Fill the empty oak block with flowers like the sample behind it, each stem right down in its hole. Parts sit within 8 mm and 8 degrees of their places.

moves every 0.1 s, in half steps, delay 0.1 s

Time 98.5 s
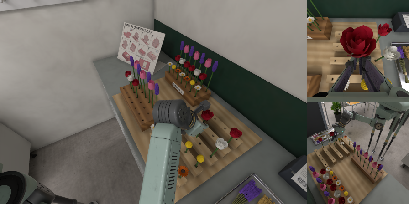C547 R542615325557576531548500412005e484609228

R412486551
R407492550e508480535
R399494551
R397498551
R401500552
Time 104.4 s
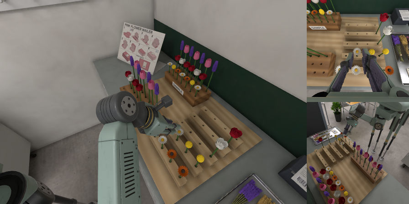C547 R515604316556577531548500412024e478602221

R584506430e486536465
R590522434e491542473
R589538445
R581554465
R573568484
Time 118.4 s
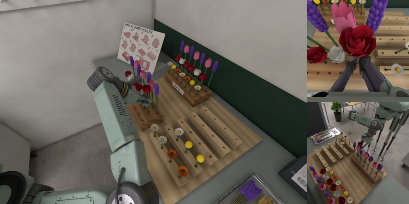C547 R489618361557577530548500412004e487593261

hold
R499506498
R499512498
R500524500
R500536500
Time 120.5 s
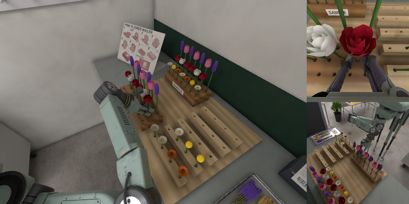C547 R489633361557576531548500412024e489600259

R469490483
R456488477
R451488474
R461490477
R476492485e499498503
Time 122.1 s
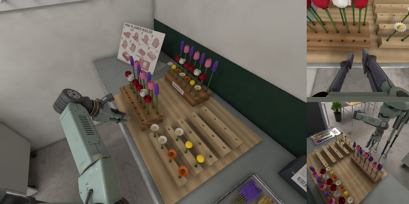C547 R459629346557576531548500412024e472597252

B471503500
B489501500
hold
hold
hold
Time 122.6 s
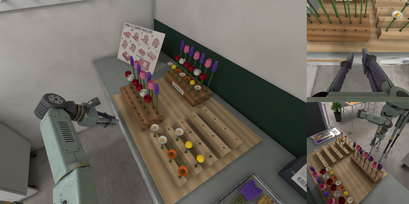C547 R449630342557576531548500412024e460597247

hold
hold
hold
R515500489506500487500
R533502474515500474500
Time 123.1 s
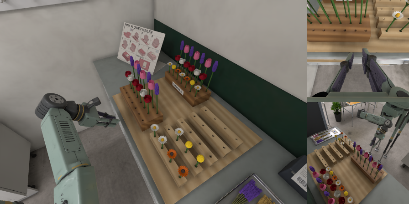C547 R450629343557576531548500412024e460597247

R552504461517500469500
R566506453517500469500
R578508449517500469500
R586510448517500469500
R590512453517500469500
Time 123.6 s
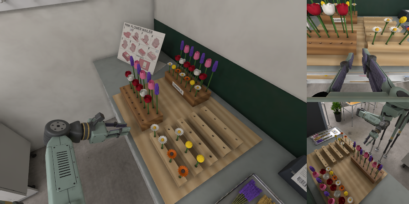C547 R466631331575551541548500412024e458602226

R589512462518500471500
R583514478511500482500e479536444
R578516495e489520474
R570518514e503516503
R557518525e511514521
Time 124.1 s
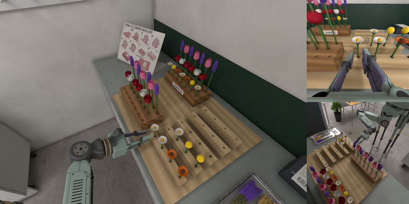C547 R489635325583534545548500412024e452612208

R541512527
R525506519
R511504509
hold
hold
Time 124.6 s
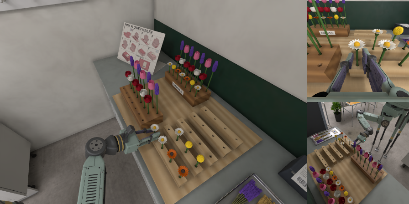C547 R497637329583534545548500412024e454615212

hold
R500500500500500500482
hold
hold
hold
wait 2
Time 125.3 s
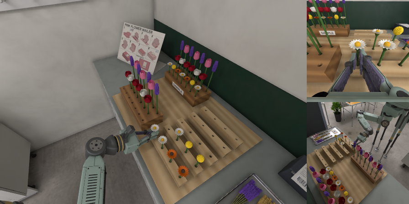C547 R497637329583534545548500412007e455615212

R500492500
R500476500
R500460500
R500448500e495466497
R500444500e494462500
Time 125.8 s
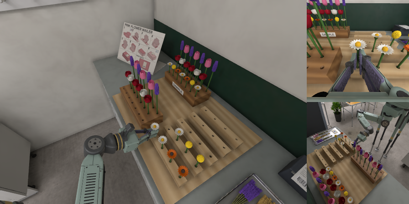C547 R497633329583534545548500412005e454613212

R500448500e494468500
R492456509e499472509
R480462523
R467466539
R456474553
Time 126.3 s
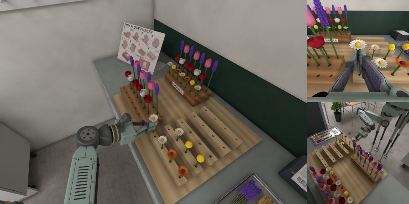C547 R495620332583534545548500412005e454604214

R448478566
R441482577e517466595
R437486582e513466603
R436490587e508472611
R436496591e503480617
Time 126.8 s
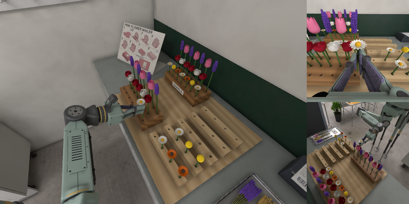C547 R482614347583534545548500412005e458596236

R438500592e495484618
R437502597e489488620
R440504598e481492618
R444506597
R446508596
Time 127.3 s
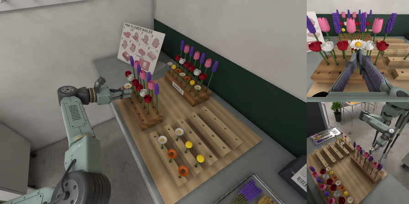C547 R464614375583534545548500412005e457592268

R449510595
R453512594
R463514584
R472516573
R480514561
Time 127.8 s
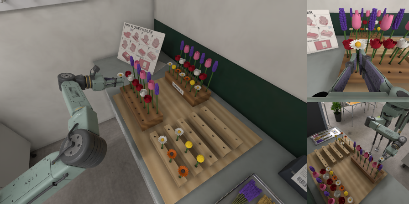C547 R452617400583534544547500412005e447594295

R491512547
R497510528
R499504511
R501500502
hold
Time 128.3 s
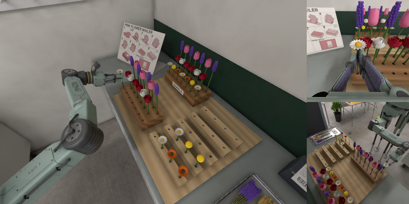C547 R449620411583534545548500412005e442597304

hold
hold
R499508503
R499518503
R499528503
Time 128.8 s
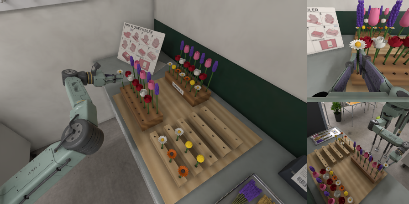C547 R449620411583534545548500412005e442598304

R501538502
R500548500
R500554500
R500544500
R500534500
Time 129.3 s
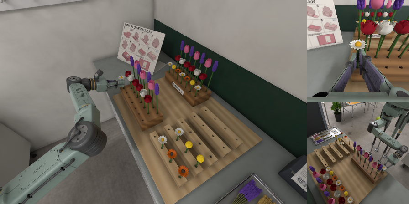C547 R449631411583534545548500412005e443603305

R500516500
hold
hold
R500500500500500500518
hold
hold
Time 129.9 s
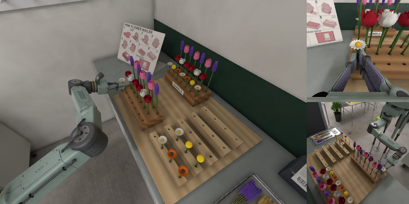C547 R449635411583534545548500412005e443605306

hold
hold
hold
R497500499
R483496493e496490501
